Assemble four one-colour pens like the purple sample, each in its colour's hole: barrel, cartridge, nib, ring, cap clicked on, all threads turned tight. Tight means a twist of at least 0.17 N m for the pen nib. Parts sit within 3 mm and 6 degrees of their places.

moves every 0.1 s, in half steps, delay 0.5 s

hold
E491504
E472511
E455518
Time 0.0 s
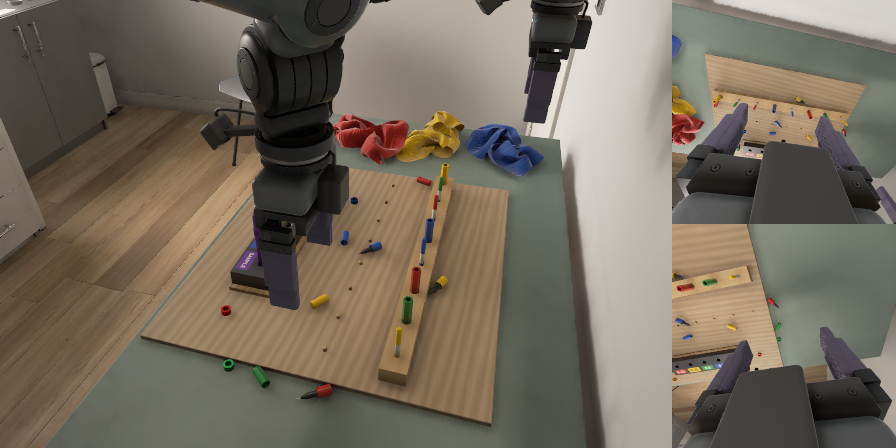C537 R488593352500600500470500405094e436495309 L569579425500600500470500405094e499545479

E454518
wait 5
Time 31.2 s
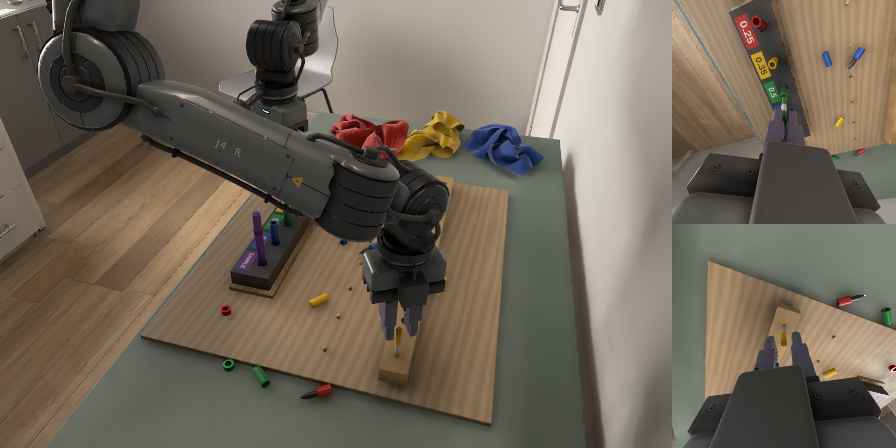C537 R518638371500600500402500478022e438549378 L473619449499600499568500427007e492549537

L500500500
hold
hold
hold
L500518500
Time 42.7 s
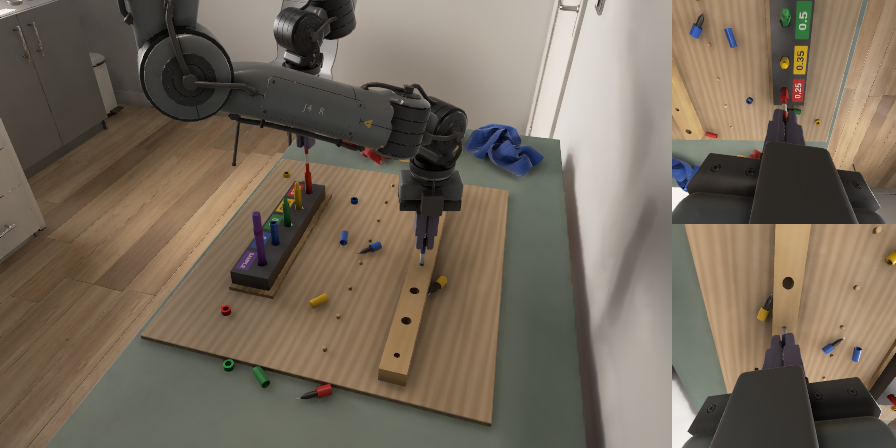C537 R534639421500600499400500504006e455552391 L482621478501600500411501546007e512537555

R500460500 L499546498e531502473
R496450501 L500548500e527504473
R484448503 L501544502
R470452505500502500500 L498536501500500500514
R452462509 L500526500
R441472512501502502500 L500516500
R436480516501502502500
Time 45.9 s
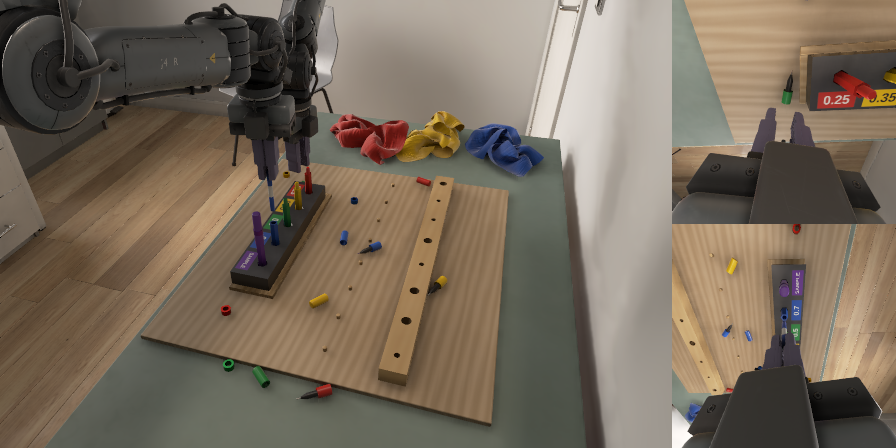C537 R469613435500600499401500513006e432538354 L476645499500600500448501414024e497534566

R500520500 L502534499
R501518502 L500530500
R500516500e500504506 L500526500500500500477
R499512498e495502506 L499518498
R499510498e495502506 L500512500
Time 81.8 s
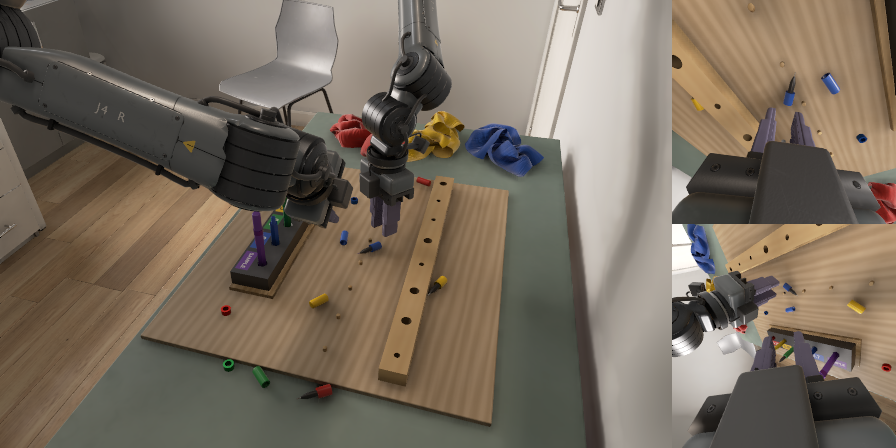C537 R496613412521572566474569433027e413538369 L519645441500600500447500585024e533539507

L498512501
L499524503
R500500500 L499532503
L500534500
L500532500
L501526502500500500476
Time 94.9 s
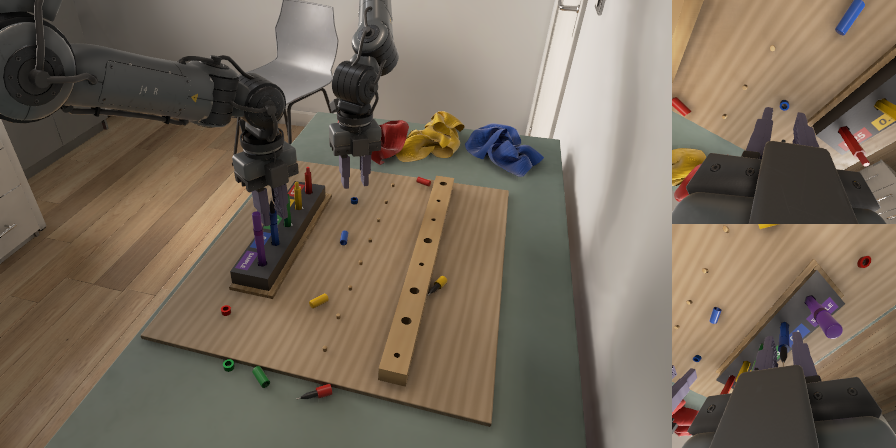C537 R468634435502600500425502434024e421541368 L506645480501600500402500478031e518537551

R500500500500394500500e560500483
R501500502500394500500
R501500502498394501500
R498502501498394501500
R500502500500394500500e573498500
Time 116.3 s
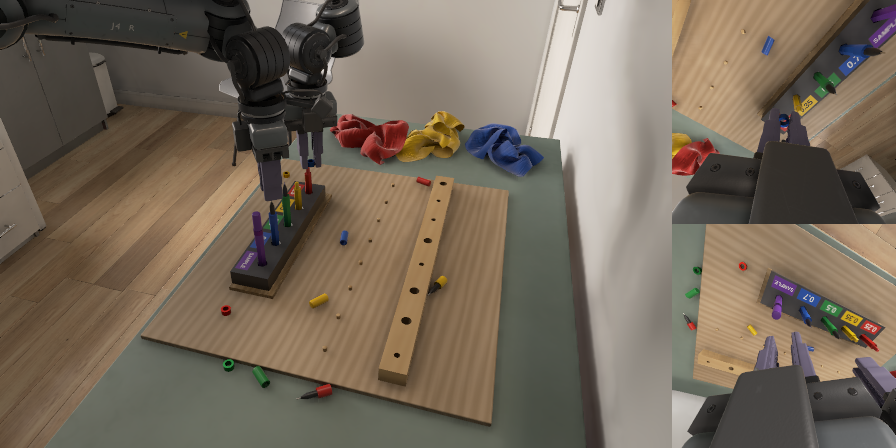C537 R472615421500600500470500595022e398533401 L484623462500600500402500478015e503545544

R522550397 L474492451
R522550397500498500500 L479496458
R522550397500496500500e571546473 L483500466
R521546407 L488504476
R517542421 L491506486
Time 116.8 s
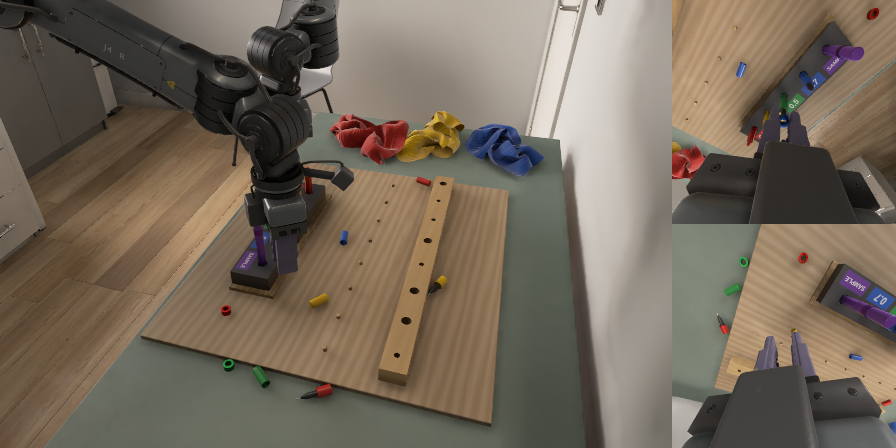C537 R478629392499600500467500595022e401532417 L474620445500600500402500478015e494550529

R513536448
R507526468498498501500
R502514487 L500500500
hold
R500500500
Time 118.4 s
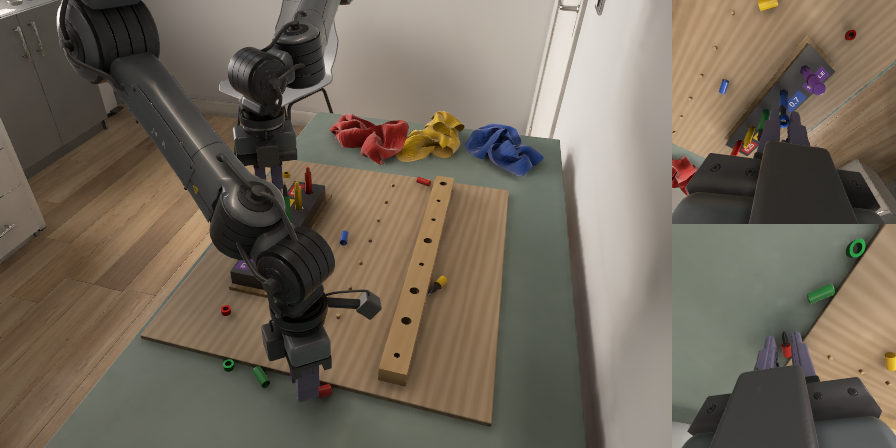C537 R485653359499600500465500594022e428548410 L469625435500600500402500478015e495552516

R500502500
hold
hold
hold
R498496501 L500490500
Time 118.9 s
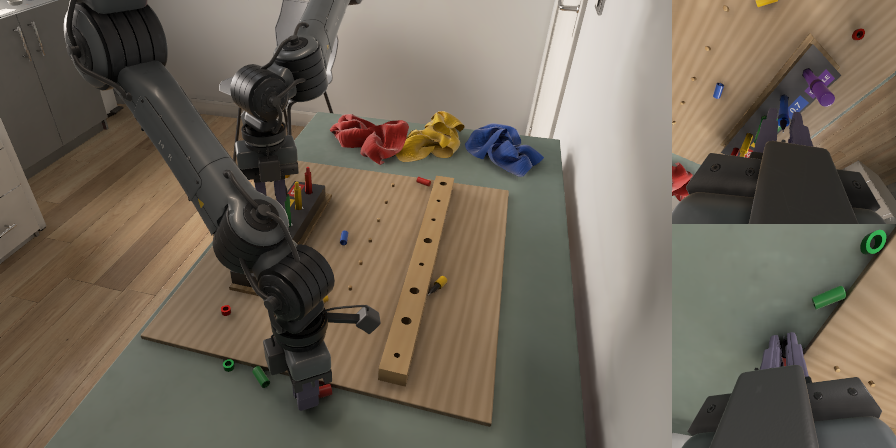C537 R485658359500600500465500594008e431549408 L469631435500600500402500478027e499551513

R498490501 L500478500
R494486495 L498464501
R488484489 L503454503498498501500
R480490483 L521448514490486503500
R477498480e493500492 L543452531482472508500
R482508483e498500486 L562468545474460512500
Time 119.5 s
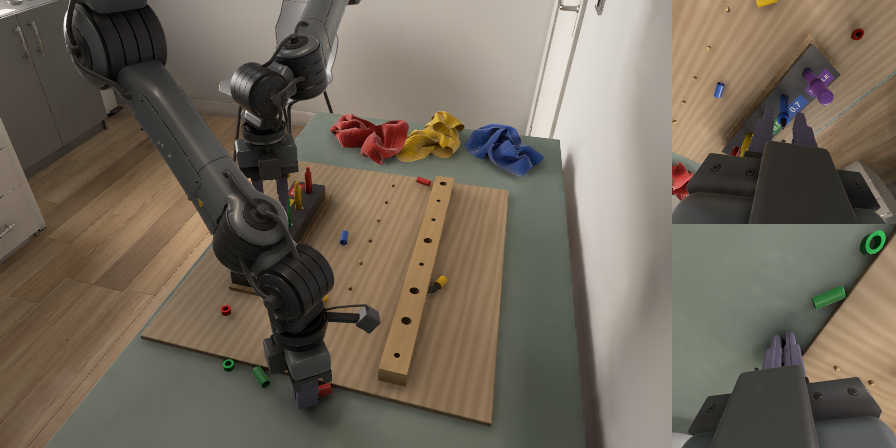C537 R485658359500600500465500594007e431549408 L469629435500600500402500478029e499551513

R486514488e502502487 L570484549469454516500
R494514494 L575492552467452521500
R499512496500500500515 L575494552468452525500
L573492553469454529500
R500502500 L573492553472456530500
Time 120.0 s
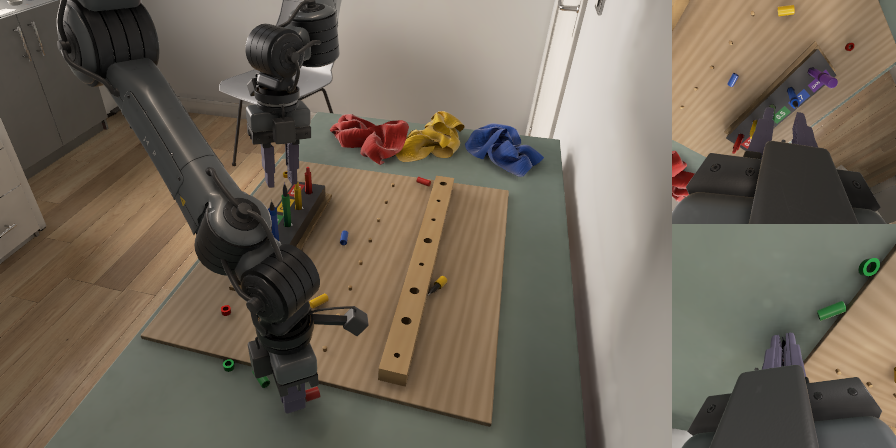C537 R481655355500600500465500594007e429548408 L475617439496599490407493464029e496551526

L573492553472458532500e516440577
R500500500 L570494549473462534500
L564496543477468532500
L549498535482474529500
L532504523487482519500
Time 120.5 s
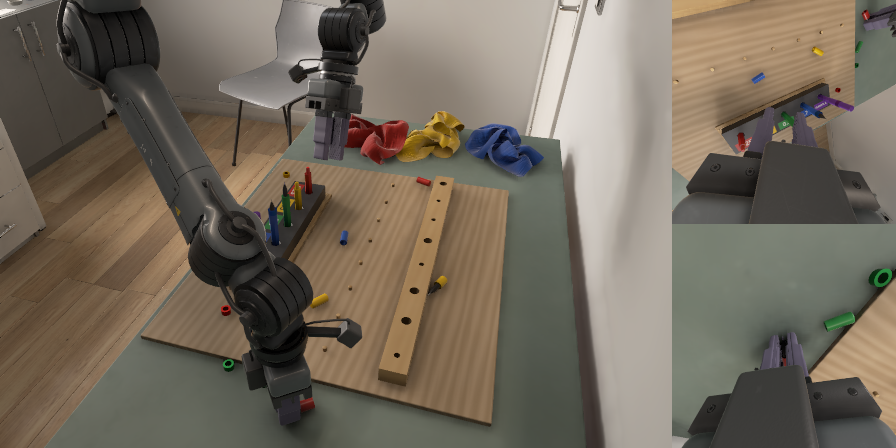C537 R479658353500600500465500594018e430549406 L495614454486590458436459434029e506537558

L519510515491490511500
L508508506
hold
L500500500500500500500
hold
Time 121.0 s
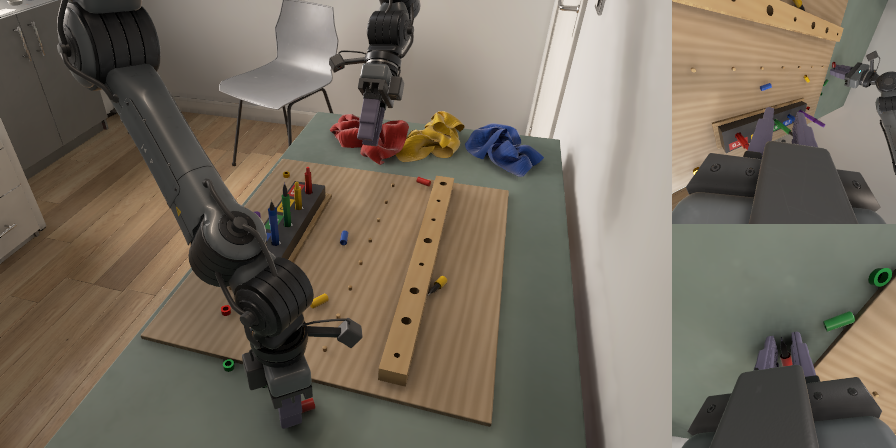C537 R479658354500600500465500594022e430549406 L512613466480573435474432431029e509524573

hold
hold
hold
hold
hold
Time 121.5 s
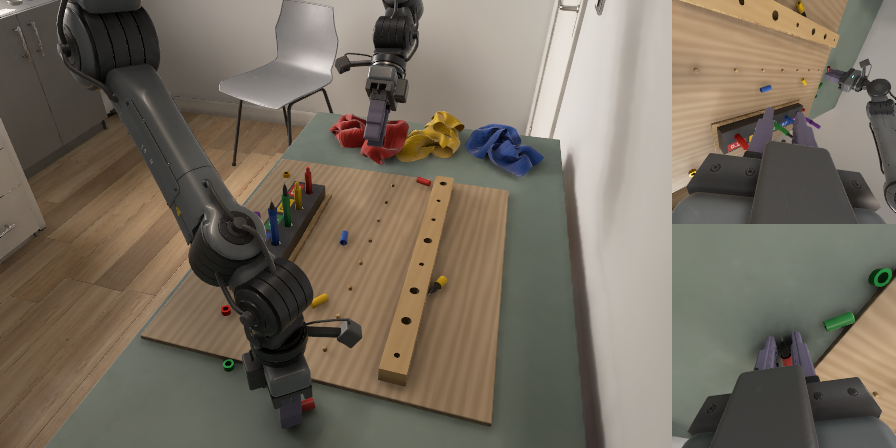C537 R479658354500600500465500594022e430549406 L514615468479571432479429433029e509523574

R500480500
R500462500500496500507
R503462501500472500500
R507468502500442500500
R509478501500422500500e463492455
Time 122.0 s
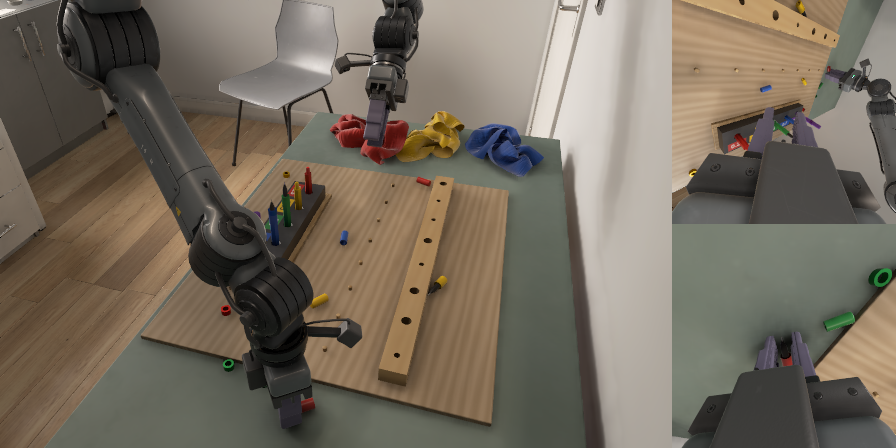C537 R479658354500600500465500594022e430549406 L514615468479571432479429433029e509523574

R509488503500412500500e464492440
R509492503500408500500e471490436
R510494505500406500500e477490434
R512496505500408500500e484488429
R509496503502408499500e489486426
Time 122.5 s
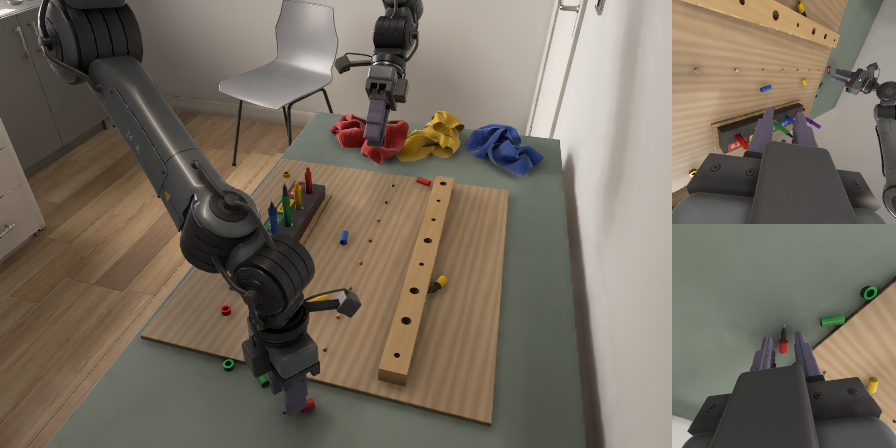C537 R480650354500600499438501579029e425547406 L514615468479571432479429433029e509523574

R509496503502408499500
R509496503500408500500
R512496505500408500500 L500500500
R511496503500408500500
R511496503500410500500
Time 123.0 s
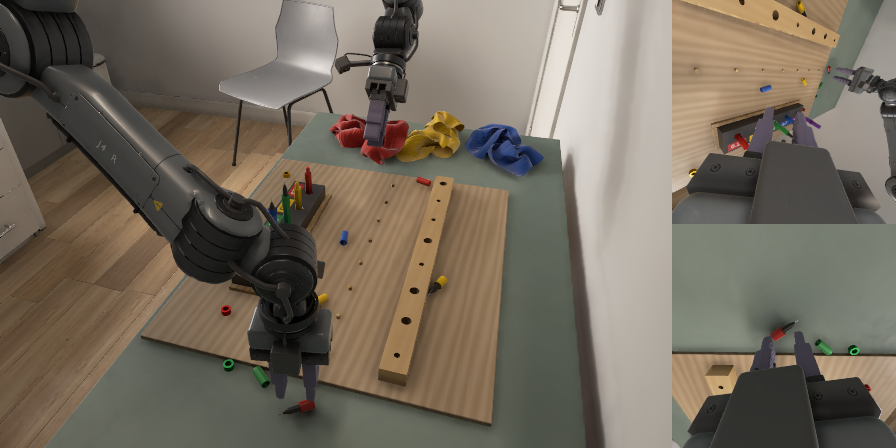C537 R483648355500600499400500501029e417544388 L514614468479571432479429433029e509523574

R510496505500408500500
R512496505500408500500
R511496503501410502500
R509498503501420502500
R507500502502434499500
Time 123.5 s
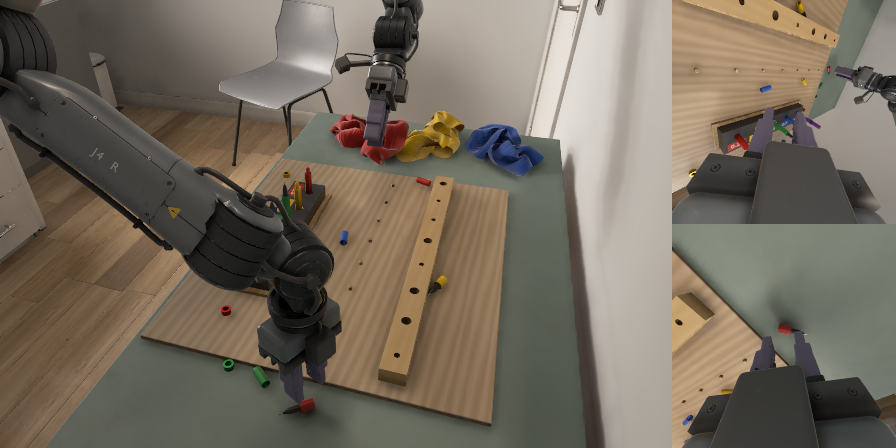C537 R486647356500600499437500422029e417539368 L514615468479571432479429433029e509523574

R503504503502452499500
R503506501500470500500
R503506501500486500500
R500502500500496500500
R500500500
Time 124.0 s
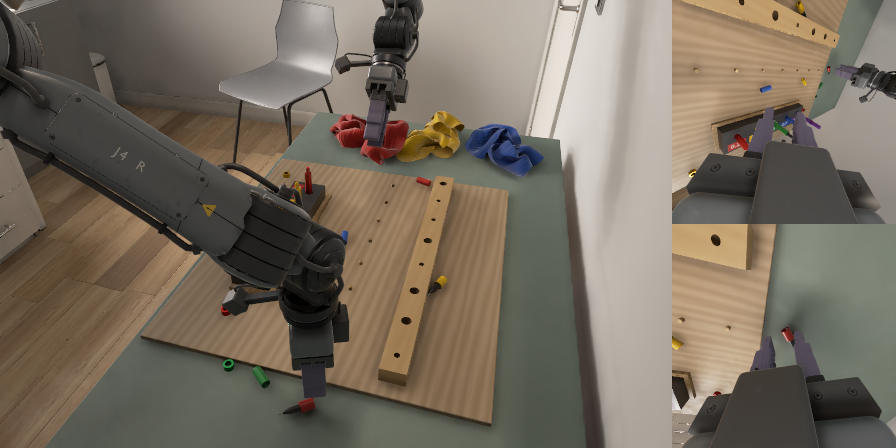C537 R489646357500600500515500401029e423534352 L514615468479571432479429433029e509523574

hold
R500502500
R500512500500500500500
R502524499500498500500
R502532499
R502534499500498500500
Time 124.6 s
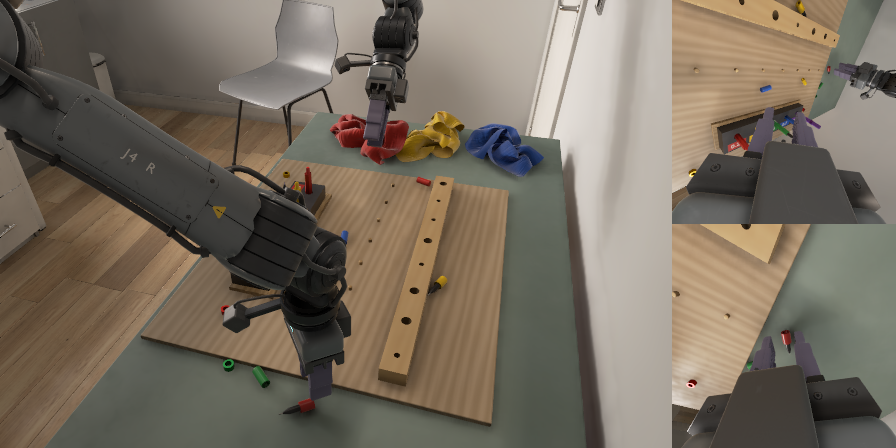C537 R489647357500600500535500406029e426532349 L514615468479571432479429433029e509523574

R500532500
R500526500500500500471
R500518500
R500510500
R500504500
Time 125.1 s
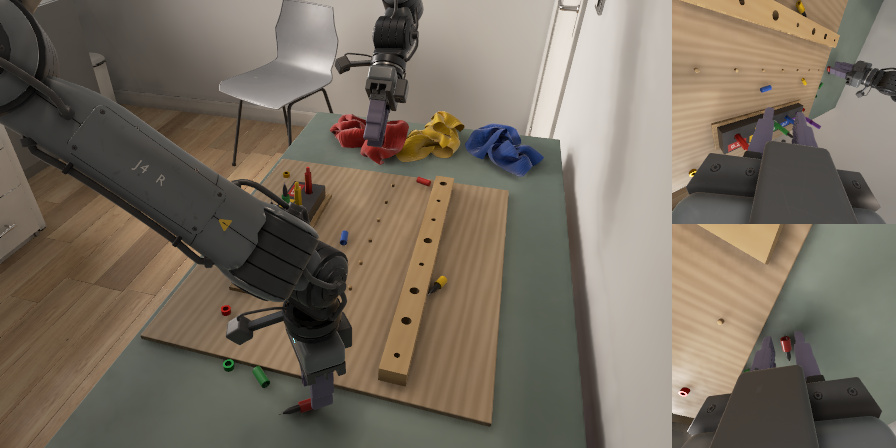C537 R489653357500600500536500407029e428534350 L514615468479571432479429433029e509523574

hold
R500500500
hold
hold
hold
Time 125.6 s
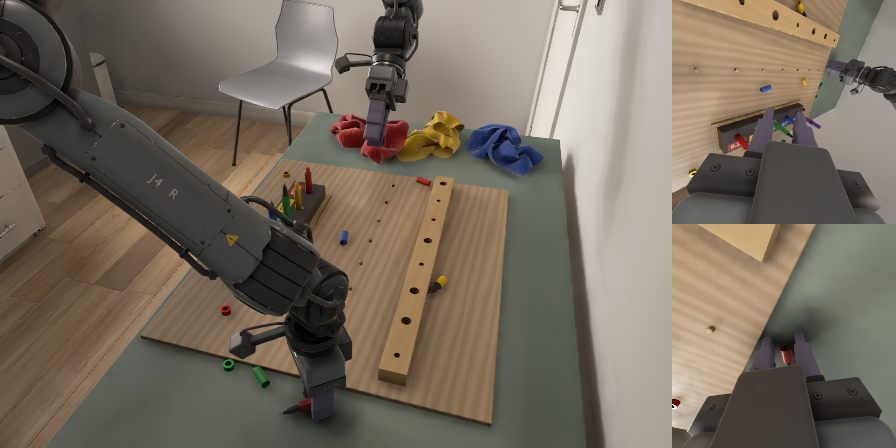C537 R489658357500600500536500407028e432537353 L514615468479571432479429433029e509523574

hold
R500486500 L499494498
R501472504502502499500 L499486496500498500500
R504458520506514500500 L495482491502492499500
R509448543511528501500 L493478485502486499500
R514448571518544505500 L489478478502480499500
R520456592525558507500 L485480471502476499500
R524462604527564513500 L484480467500472500500
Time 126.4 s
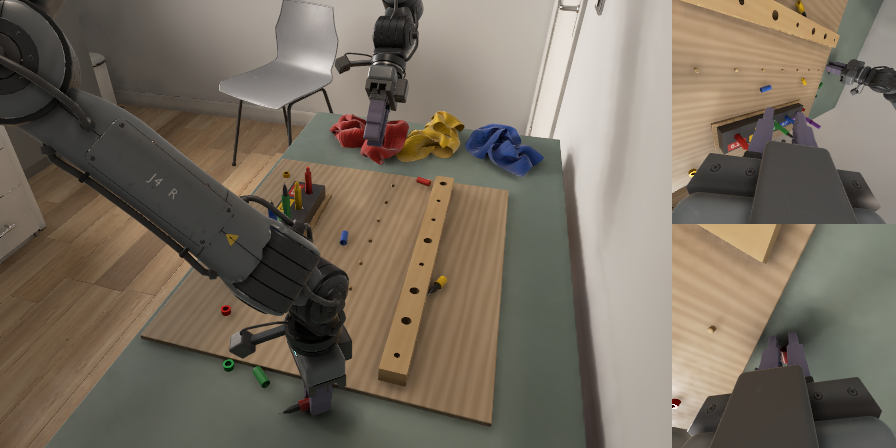C537 R489657357500600500536500407013e431536352 L514614467479571432479429433029e509523574

R525466605528566516500e511536563 L485480467498472501500
R525466605527566519500e517534566 L489486470498476501500
R523466602526564521500 L490492476498482501500
R524466604527562525500 L494498481500490500500
R525466605528560529500e532522555 L498504486499496498500
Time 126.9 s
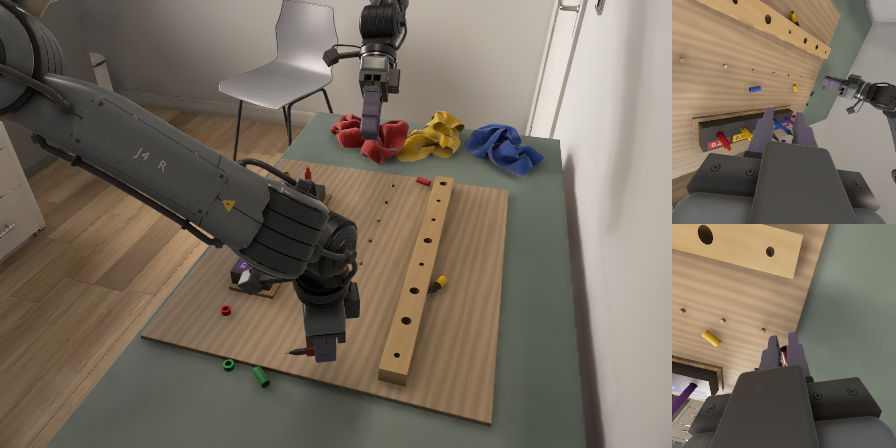C537 R493644372500599514504514401013e425538358 L512608462489572431489430429029e504523576

R526466603527560531500e534512521
R525464601525558534500e532506496 L497502499
R523464602527556538500e533504492
R523464600527554540500e533504498
R522466590524546536500e528504502
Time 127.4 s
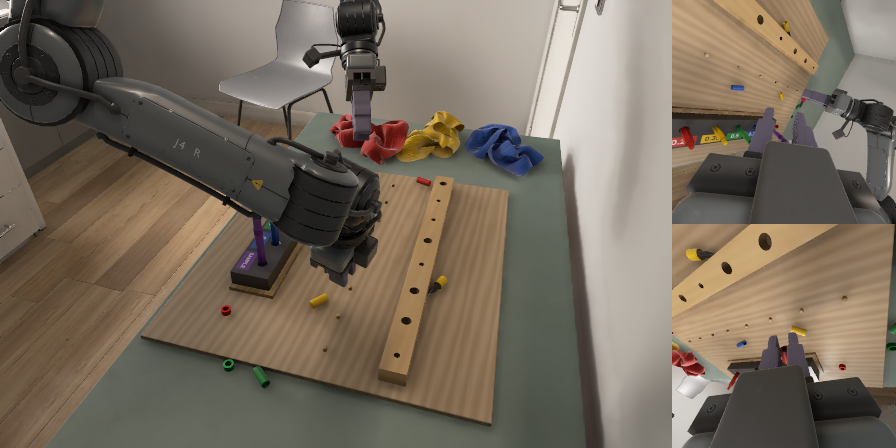C537 R499634401498592539442531424013e430547377 L509605455502571430503430429029e496527574

R515470575518536532500e521506512
R510476553513524523500e512506519
R505482536508514512500
R503490516
R501498504501502502500
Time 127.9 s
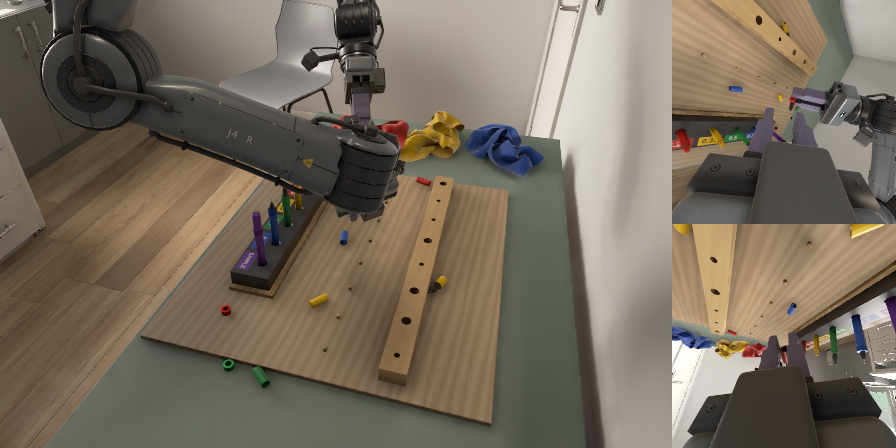C537 R506624430497579562405517474013e439549380 L508606454503571429503429429029e495528573

R500500500
hold
L499502498
L501510489
L502518480
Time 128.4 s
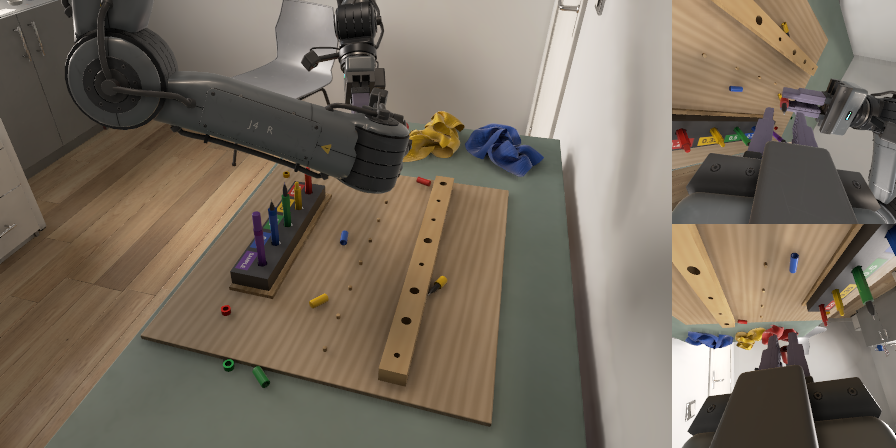C537 R509619443497571570400500495013e441550383 L508606454503571429503429429029e495528573

L502524474
L502528472498500501500
L502526474
L502522479500500500472
L500514485
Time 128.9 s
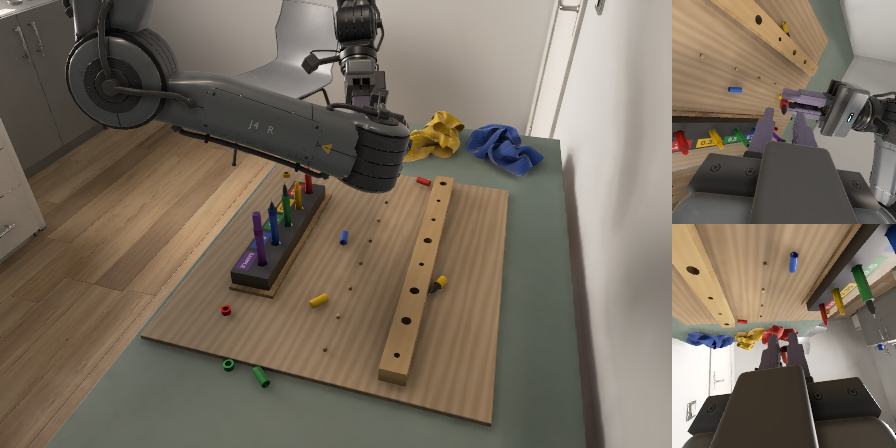C537 R509619443497571571400500496013e442550383 L509607452503571429503429429029e495529572

L499508490
hold
hold
L500500500
hold
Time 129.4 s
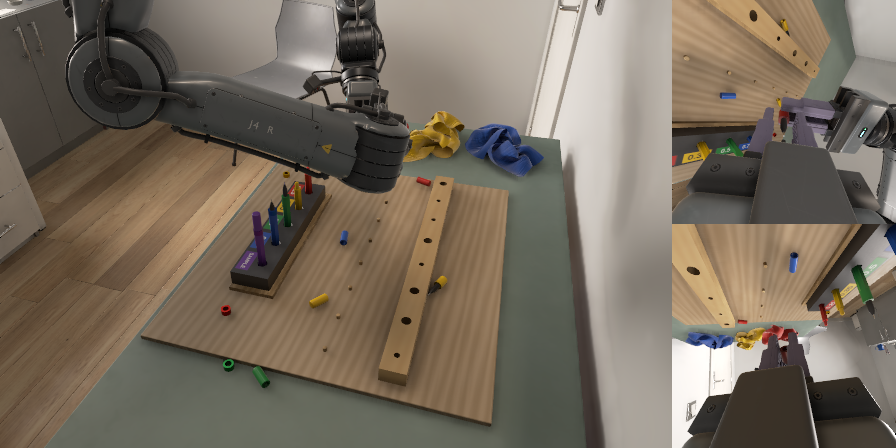C537 R509619443497571570400500496013e442550383 L509614446503570429503429430029e494535565

hold
hold
hold
R500500500500500500515
hold
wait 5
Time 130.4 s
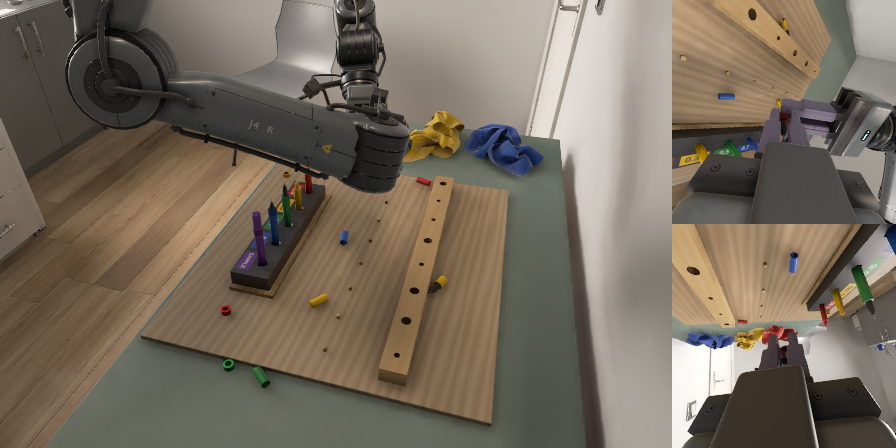C537 R509619443497571571400500496013e442550383 L509615445503570429503429430014e494536564

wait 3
R501500491 L501496504
R502500474e506494467 L500488513
R508504458498492492472e514490450 L495482525503492510500
R516510445491478478500 L489480537510476524500
R524516450485460465500 L480486544514456539500e481478527
R532522461479446454500 L472500544520440550500e470488518
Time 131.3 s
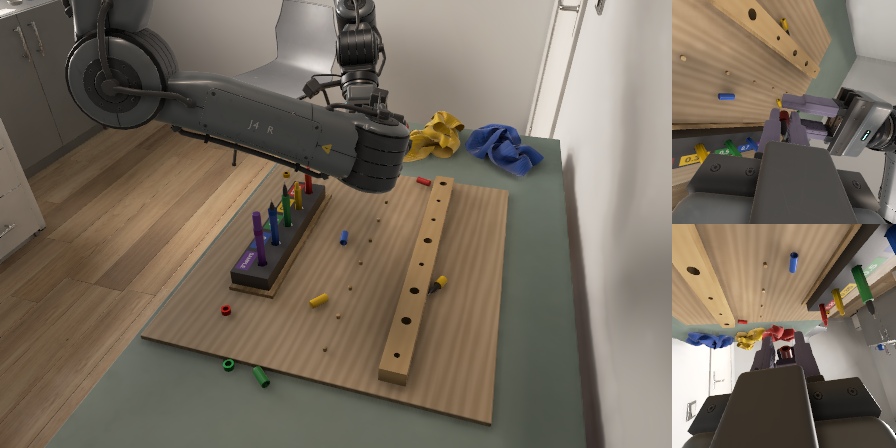C537 R509619443497571571400500496028e442550383 L509615445503570429503429430014e494536564

R539526471476438451500 L472510536522428556500
R536528476474432451500 L468514531524422555500
R537526478473428454500 L468516531524420551500
R537526478474428458500 L468518531524416549500
R538524480476426464500 L469516529524414543500e374502458
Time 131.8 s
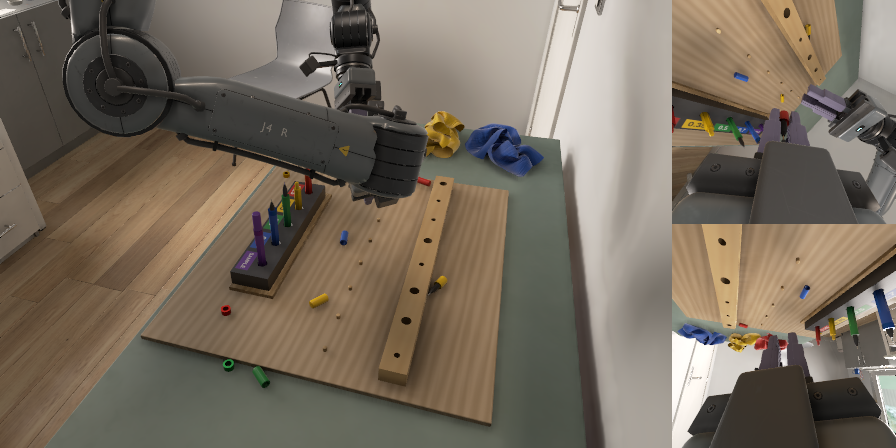C537 R513621431497577564406519473006e446548373 L506611454503577436536439429014e492531570

R537524478475424468500 L471514528525412538500e321492424
R535524478474422470500 L466516532525410534500e318478400
R537524478473420475500 L467518535528410529500e372476412
R538524480474420479500 L469516535526408523500e426484431
R540524481474420483500 L472516532527406519500e447492431
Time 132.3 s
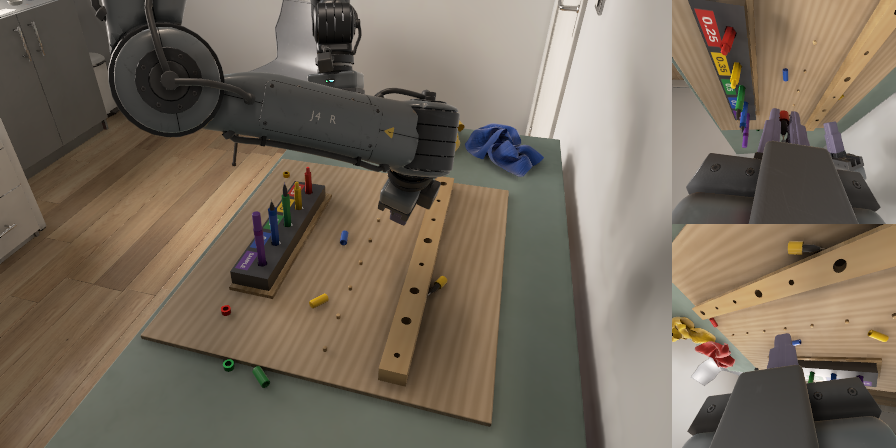C537 R524629424498591541458537417000e458546367 L497615463502590457596486476014e476532568

R533524479476426489500 L470516530526412515500
R530522482479436494500 L475516527524422509500
R523520487484450497500 L479518521520438504500
R513518494491468497500 L487518512513458500500e493504464
R505514496495484497500 L494514506508478500500
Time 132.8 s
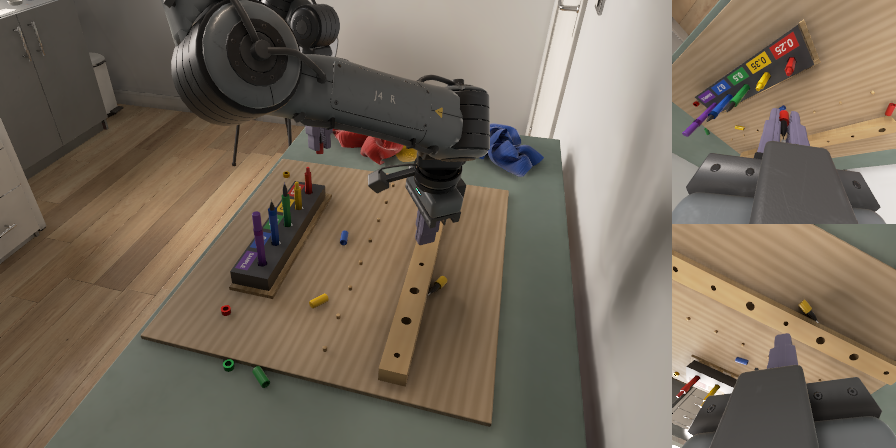C537 R534636418499599517537516408000e475542365 L488619472501598482580510560014e437527546

R502506499498494501500 L499506503504492499500
hold
hold
hold
L503508501e497498490
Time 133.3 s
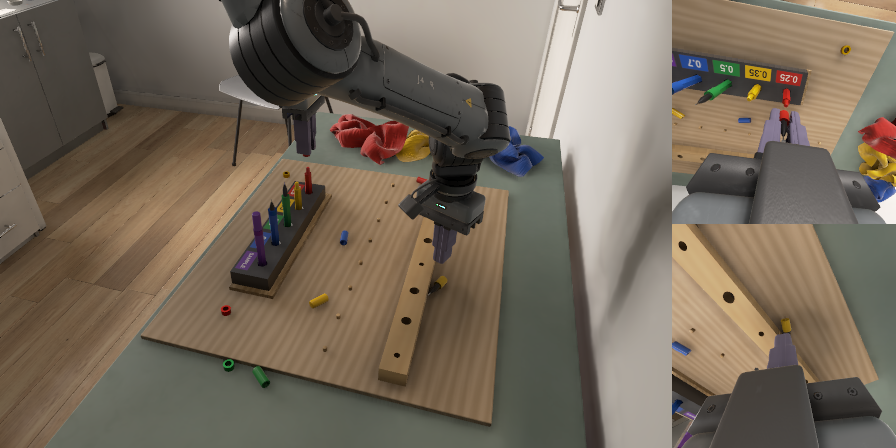C537 R540642414500600501576500435000e488538368 L482624478500600499531501595014e429527531

L504514501e492496482
L502518499499500503500e492496480
L500520500e492496480
R501500502 L501518502500500500500e491496478
L500514500e491496478
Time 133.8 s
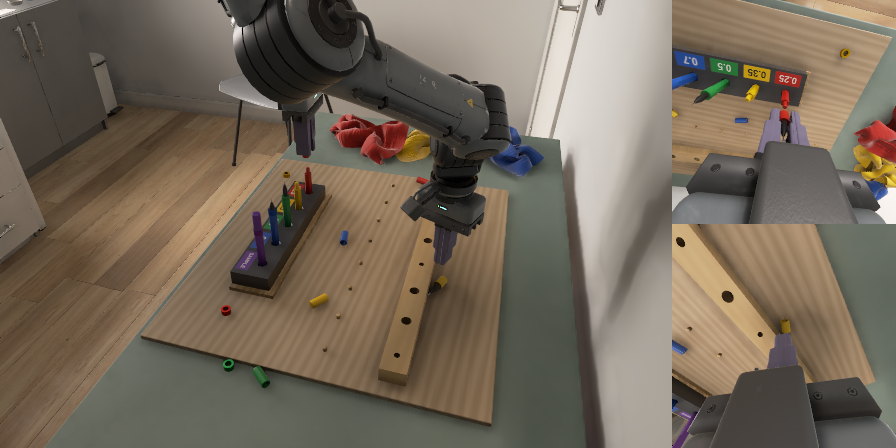C537 R541642415500600500577500436000e489538369 L482624478500600500530500595014e430527530

L500512500e493496479
L500510500e495496483
L500508500e496498489
L502508499
hold
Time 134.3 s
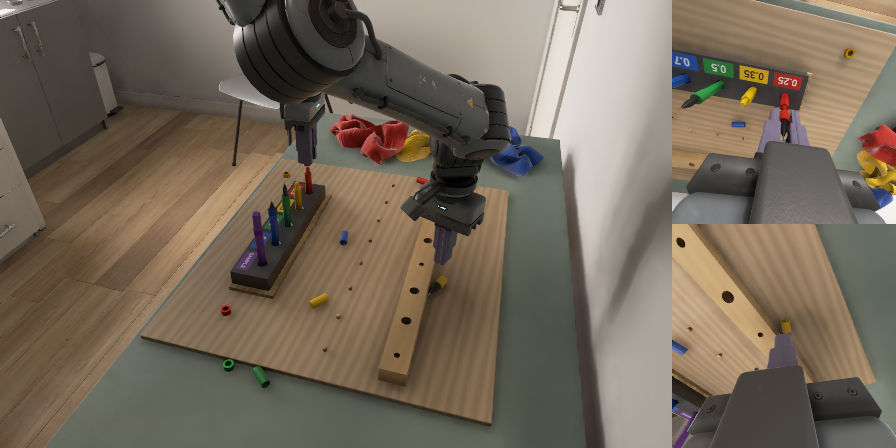C537 R541642415500600500577500436000e489538369 L482629478499600500530501595014e427526524

hold
hold
R508508504500502500524 L498506501500526500500
R513518508 L500510500500556500500
R517524514499502498500 L501508502500582500500e545528570
